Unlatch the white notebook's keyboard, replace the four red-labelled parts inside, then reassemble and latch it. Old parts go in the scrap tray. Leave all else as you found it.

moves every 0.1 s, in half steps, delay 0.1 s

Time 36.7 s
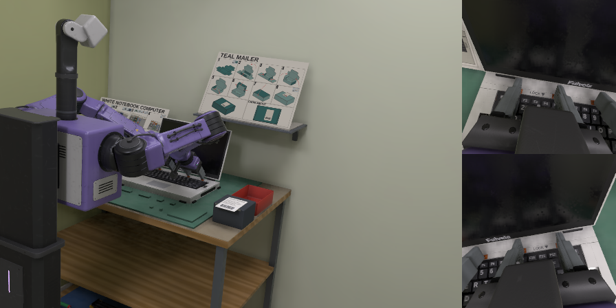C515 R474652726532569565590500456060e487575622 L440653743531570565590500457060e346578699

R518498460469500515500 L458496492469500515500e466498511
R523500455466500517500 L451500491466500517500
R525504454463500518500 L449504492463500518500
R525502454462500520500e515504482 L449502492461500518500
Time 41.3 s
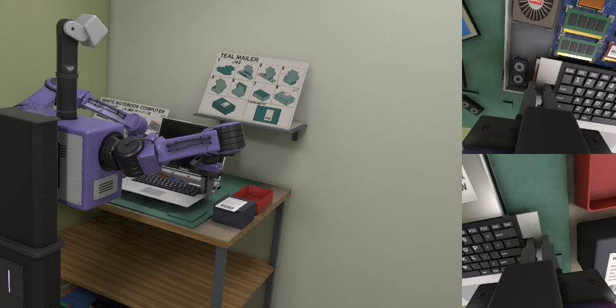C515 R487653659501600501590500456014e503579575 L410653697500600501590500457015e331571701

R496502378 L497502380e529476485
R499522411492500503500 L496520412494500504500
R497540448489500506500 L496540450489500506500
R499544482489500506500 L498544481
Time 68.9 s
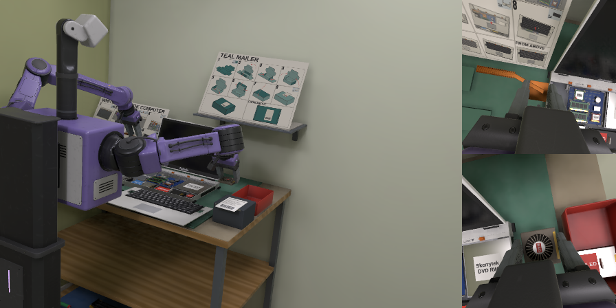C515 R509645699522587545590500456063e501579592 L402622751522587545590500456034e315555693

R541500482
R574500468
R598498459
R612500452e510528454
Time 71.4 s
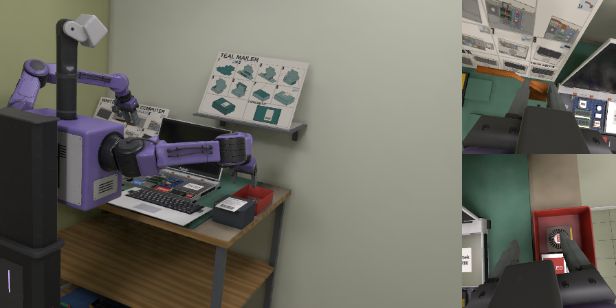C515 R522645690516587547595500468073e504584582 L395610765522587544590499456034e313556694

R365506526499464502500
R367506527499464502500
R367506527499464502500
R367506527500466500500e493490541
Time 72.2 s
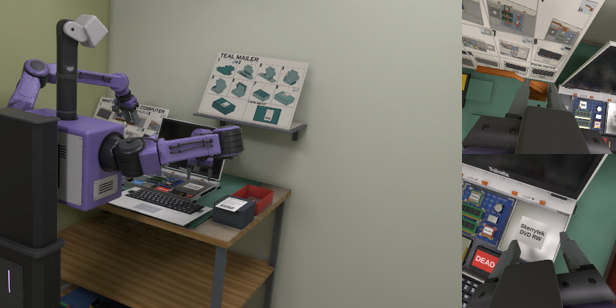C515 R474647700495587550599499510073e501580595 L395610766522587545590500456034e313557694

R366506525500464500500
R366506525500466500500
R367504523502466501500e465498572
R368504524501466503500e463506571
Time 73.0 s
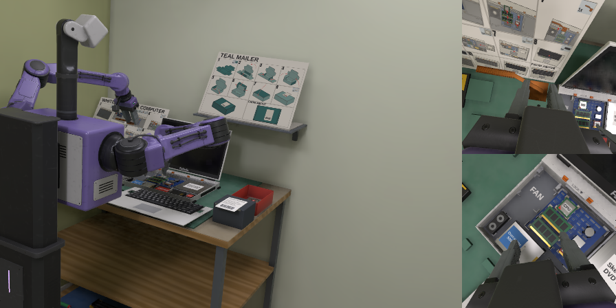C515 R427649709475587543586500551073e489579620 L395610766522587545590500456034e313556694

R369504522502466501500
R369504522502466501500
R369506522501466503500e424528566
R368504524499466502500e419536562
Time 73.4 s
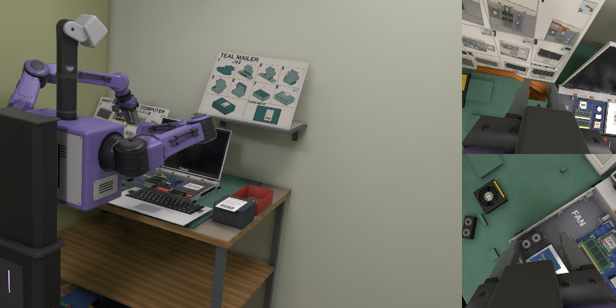C515 R400651713465587535571500570073e474582636 L395610766522587545590500456034e313556694

R370506524500466500500e412542559
R371504523502466501500
R374504522502466501500
R395502518502472501500
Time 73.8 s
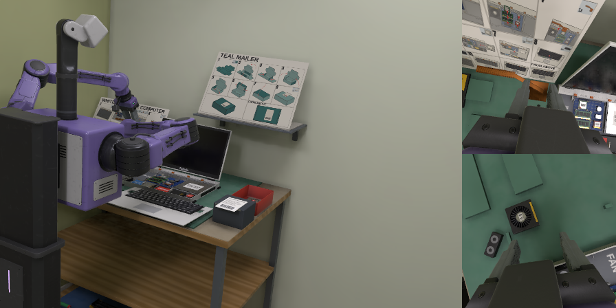C515 R377652717458587527555500584073e457589646 L395610766522587545590500456034e313556694

R421502514502480501500
R456502509502488501500
hold
hold
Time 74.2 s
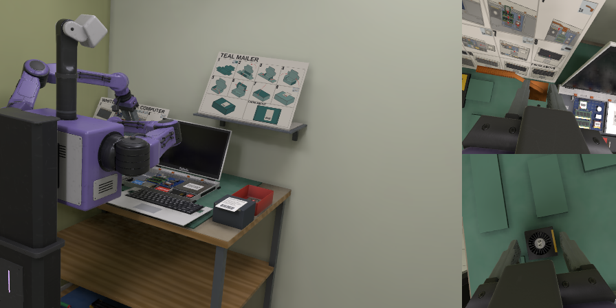C515 R364652720455587522544500590073e448592649 L395610766522587545590499456034e313556694

hold
hold
R499510502
R499522502e494516504
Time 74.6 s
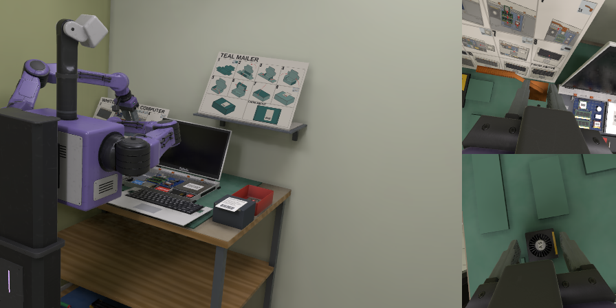C515 R364652720455587522544500590073e447592649 L395610766522587545590500456034e313556694

R499534502501502498500e495522502
R500538500
R500532500
R498524499500500500500
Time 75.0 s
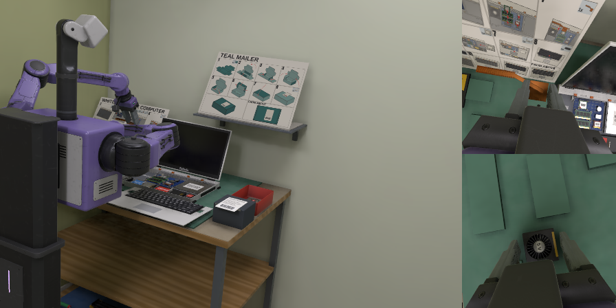C515 R363658720456587522544500590073e447596650 L395610766522587545590499456034e313557694

hold
hold
hold
R502500501500500500460
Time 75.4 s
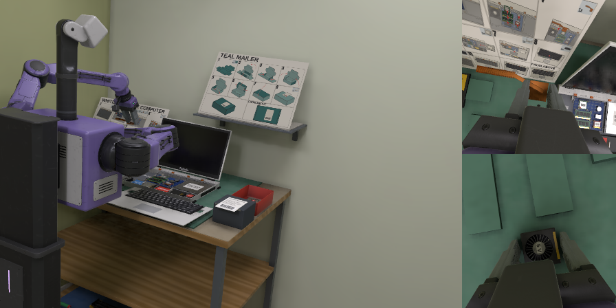C515 R363660720456587522544500590073e446597650 L395610766522587545590499456034e313557694

R502500501500500500460
R500502500500500500460
R500502500500500500490
R500502500500500500490
R500502500500500500490
hold
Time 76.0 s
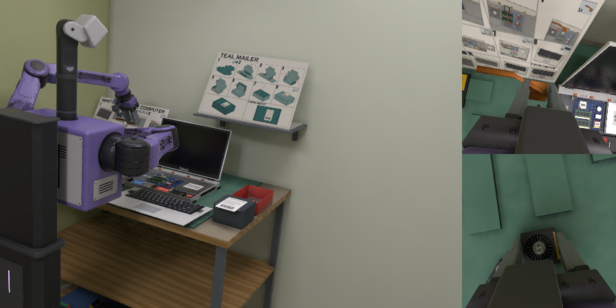C515 R363660720456587522544500590063e446597650 L395610766522587545590500456034e313557694

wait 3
R500484500
R504466500
R529454509
R559458516
R588472525e550500487
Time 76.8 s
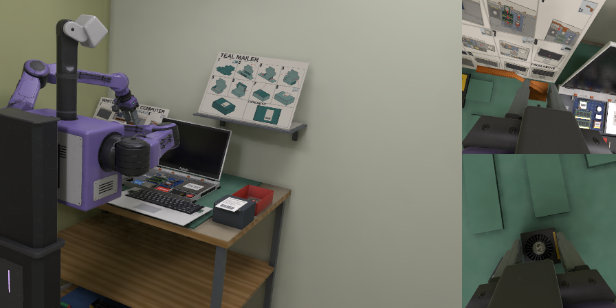C515 R365656721456587522544499590063e448594649 L395610766522587545590499456034e313557694

R605488530e552514486
R614498534
R614502534
R614500534
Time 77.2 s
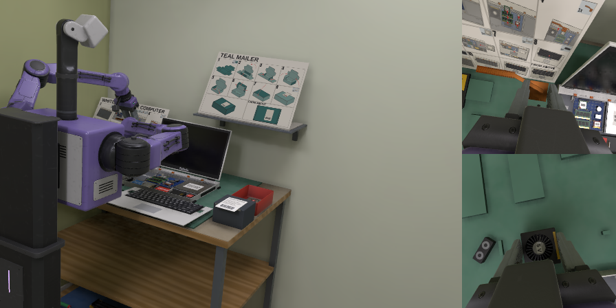C515 R384652726455587522544500590063e459596646 L395610766522587545590500456034e313556694

R614502534
R614502534
R610502533e520518489
R591500526
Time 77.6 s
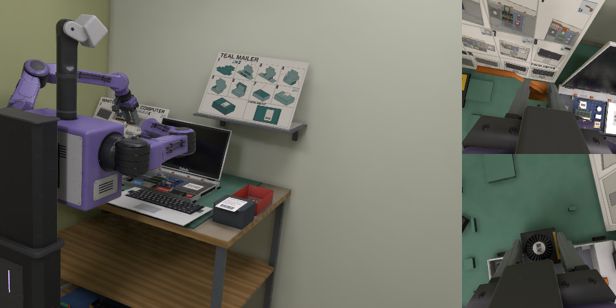C515 R402653732455587522544500590063e463597644 L395610766522587545590499456034e313556694

R568500520
R536500512
R515500505
hold
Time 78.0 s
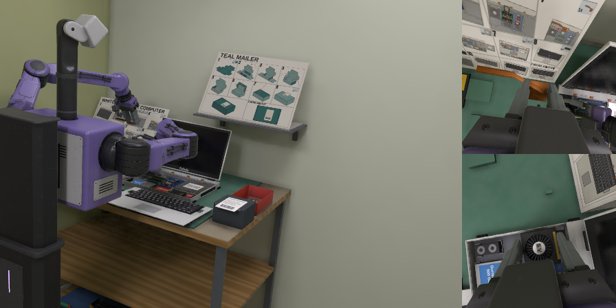C515 R416653736455587522544500590063e464599643 L395610766522587545590500456034e313557694

hold
R498510499
R496522500
R496528500
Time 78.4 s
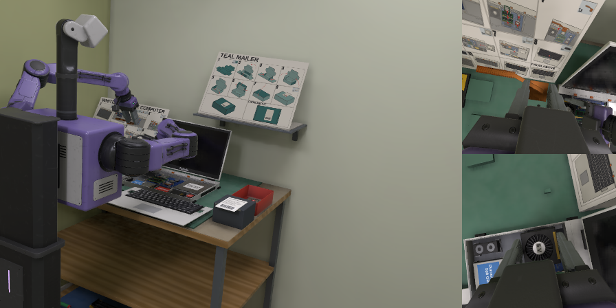C515 R416653736456587522544500590063e464599643 L395610766522587545590500456034e313557694

R498526499
R498522499
R499518497502500501510
R500512500
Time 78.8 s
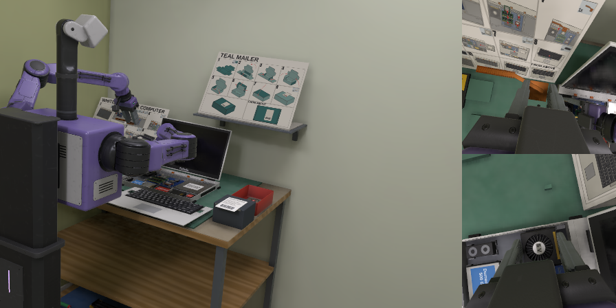C515 R415658736456587522544500590068e464602644 L395610766522587545590500456034e313557694

hold
hold
hold
R498476499 L514512489
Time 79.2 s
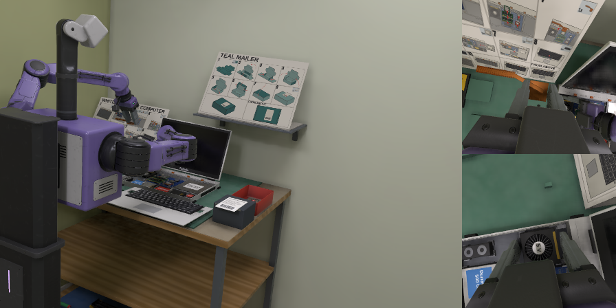C515 R416660736455587523544499590073e464602644 L395610766522587545590500456034e313557694

R503456497 L528528478
R533440486e533476484 L551552460
R565446473 L568568447
R597458461 L580578440e557506506
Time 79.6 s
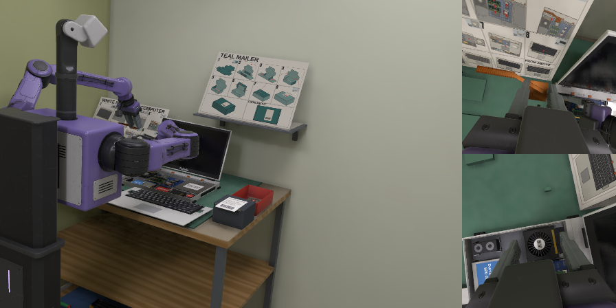C515 R418652735456587523544499590073e466599643 L400616761522587545590499456034e316556694

R615474451 L584578437e563506507
R623484448 L583580434e568510505
R623488446 L582580436e575512499
R623488446 L580582435e580518497
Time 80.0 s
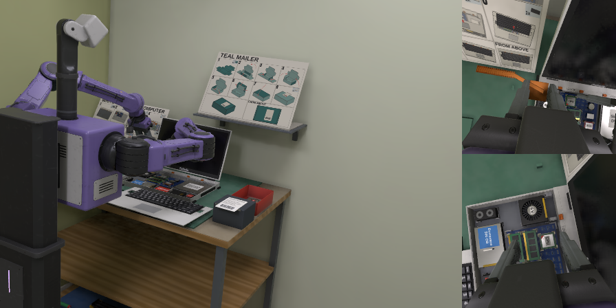C515 R441647726455586523544499590073e483596631 L417632749522587545590500456034e331558695

R624488445 L582580436
R626488445 L582580436
R621490447 L578578439
R601492456e529506456 L565566448e571532488
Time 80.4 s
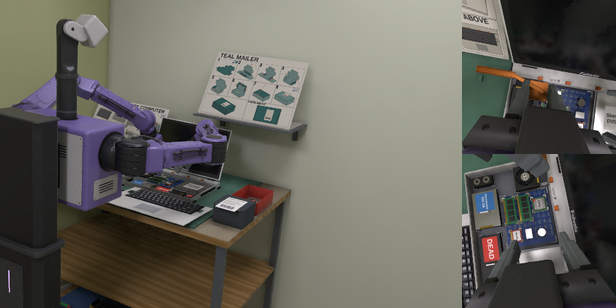C515 R463645716455586523544499590073e492595619 L431647738522587544590500456034e347562693

R577494467e520508470 L551548461
R544496481 L528528478
hold
R503498497
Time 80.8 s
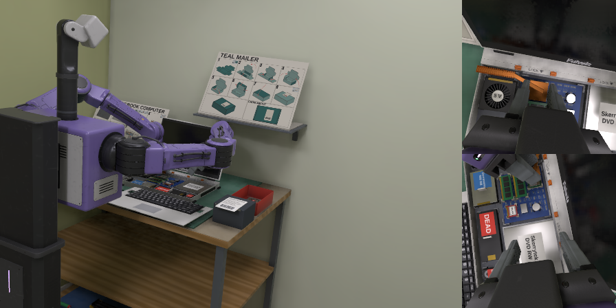C515 R473644712455586523544499590073e495596615 L438654732522587545590500456034e353566692

hold
hold
L500508500
L500516500501500498500
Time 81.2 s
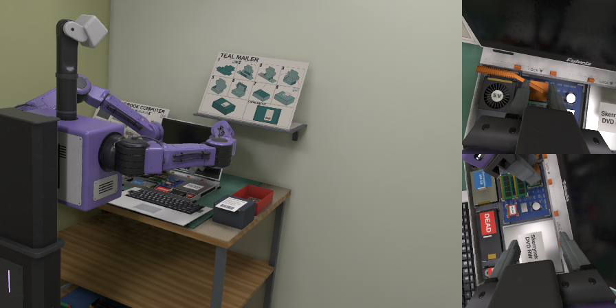C515 R473644712455586523544499590073e495596615 L438654732522587545590499456034e353566692

L500520500
L500518500
L500516500
L500514500500500500510
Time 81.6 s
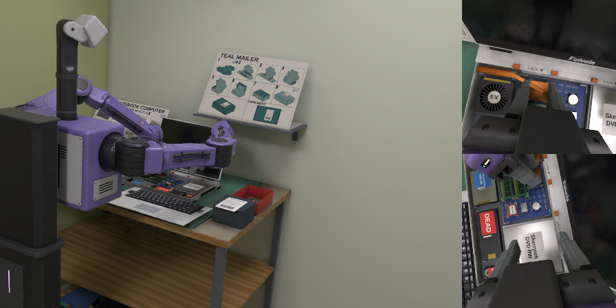C515 R473644712455586523544499590073e495596615 L438657732523586545590499456034e354568692

L500508500500500500507
L500504500
hold
hold
hold
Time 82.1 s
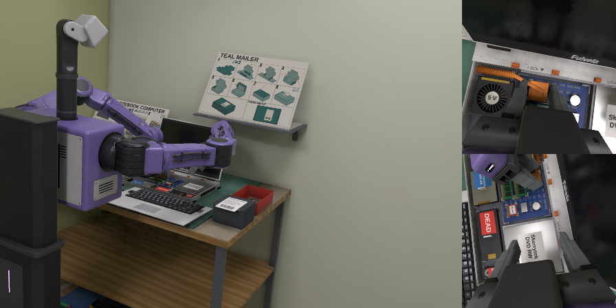C515 R473644712455586523544499590073e495596615 L438659732523586545590499456041e355568692

R498502490501488498500 L498482499
R497504479500476496500 L498464499
R495506463501456492500 L500448500
R493508448502442490460 L498450499
R492510441503430488460 L500466500
